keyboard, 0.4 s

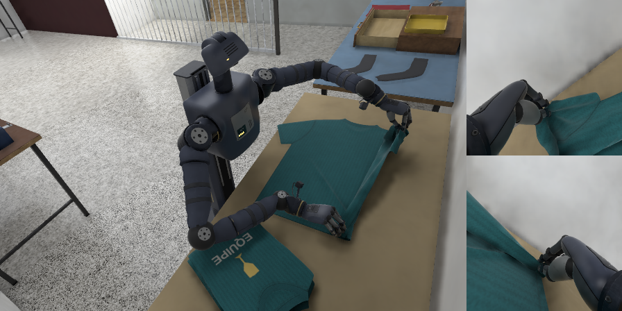R 242 906 591, 62 70 -35, 61 -71 -35, 0, tips 14 41 124, 23 53 126, 5 53 126, -13 47 122, -28 49 109. L 574 803 961, 30 93 -21, -76 36 54, 0, tips 15 -40 125, 22 -52 126, 3 -48 125, -12 -47 122, -27 -49 109. Base. Camera 942, -10 66 75, 99 15 0

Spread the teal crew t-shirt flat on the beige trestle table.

L> a38 f4 w30 k2 e2 l3
